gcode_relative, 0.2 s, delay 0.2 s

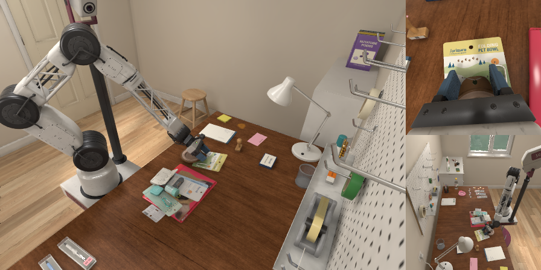R 397 429 38, 75 23 -62, 30 -96 0, 60. Camera 961 -424 901, -46 67 -58, 82 57 1

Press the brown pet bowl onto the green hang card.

G91 G1 X-6.5 Y2.5 Z1.9 A-0.1 B0.6 C-7.9 S68.0
